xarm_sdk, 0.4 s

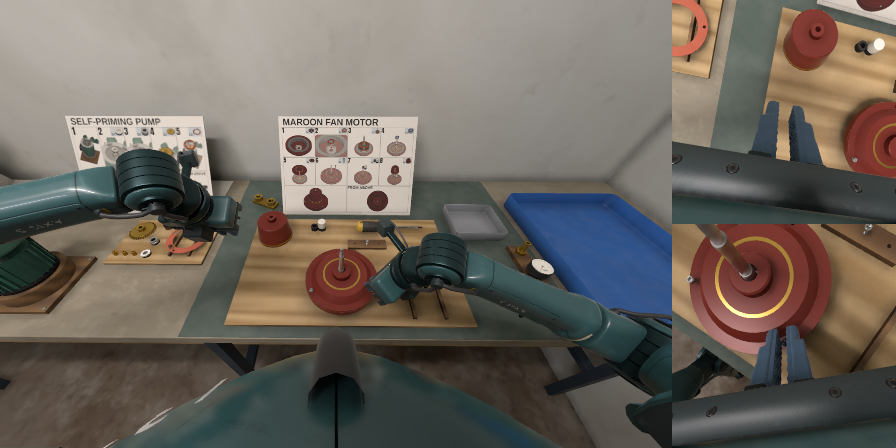R 387 -80 883, 34 33 -88, 70 -72 0, 8. L 449 223 986, 47 -1 -88, -2 -100 0, 13. Base. Head 0 45. Camera 111 0 1337, 71 0 -70, 0 -100 0
right.set_servo_cartesian([386.9, -79.9, 882.8, 179.9, -28.6, 44.2])
right.set_gripper_position(59)
left.set_servo_cartesian([449.5, 222.6, 986.4, -180.0, -27.8, -1.4])
left.set_gripper_position(98)
base.move(0.0, 0.0, 0.0)
head.move(0.1, 44.6)

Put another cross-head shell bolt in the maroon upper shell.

right.set_servo_cartesian([386.8, -80.5, 876.7, 179.9, -28.5, 44.1])
right.set_gripper_position(0)
left.set_servo_cartesian([449.4, 222.5, 986.4, -180.0, -27.8, -1.4])
base.move(-0.1, 0.0, 0.0)
